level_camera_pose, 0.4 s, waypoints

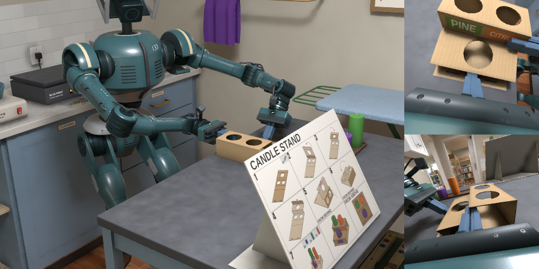R 96 629 1633, 78 3 -63, -63 0 -78, 1. L 204 661 1656, -38 77 -51, -79 1 62, 0. Camera 1498, -1 35 94, 100 3 0
R524657658578503437437500422001 L551665664462577449421501562000

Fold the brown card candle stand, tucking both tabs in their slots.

R524658659578503438438500422000 L552667666452565441423500563000
